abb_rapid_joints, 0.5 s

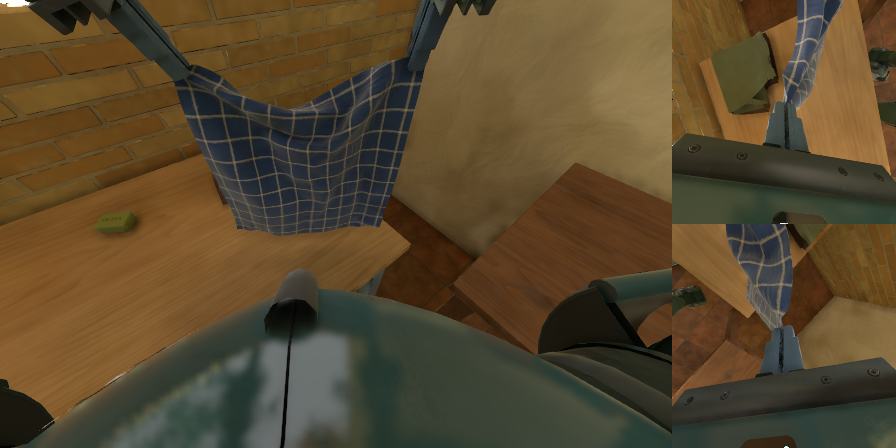R joints 134 41 -98 105 110 -94 -28, 434 -163 398, 34 0 -94, 94 1 34, 2. L joints 118 45 -79 105 108 -92 -27, 438 135 401, 33 -26 -91, -94 -1 -34, 2. Torso joints 372. Base. Head -8 52. Camera 104 -10 493, 61 -9 -79, -14 -99 0
T_ROB_R: MoveAbsJ [134.3,41.4,-97.7,104.6,109.9,-94.0,-27.8], vmax, fine, tool0;
T_ROB_R: g_MoveTo 2.1;
T_ROB_L: MoveAbsJ [118.4,45.0,-78.8,104.8,107.6,-91.7,-26.5], vmax, fine, tool0;
T_ROB_L: g_MoveTo 2.2;
Set_torso [371.9];
Set_base [0.0,0.0,0.0];
Set_head [-8.0,52.0];

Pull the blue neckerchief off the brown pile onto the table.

T_ROB_R: MoveAbsJ [134.4,41.4,-97.7,104.7,110.0,-94.0,-27.7], vmax, fine, tool0;
T_ROB_R: g_MoveTo 0.0;
T_ROB_L: MoveAbsJ [118.5,45.2,-78.7,105.2,107.7,-91.7,-26.4], vmax, fine, tool0;
T_ROB_L: g_MoveTo 5.6;
Set_base [-5.8,9.1,0.5];
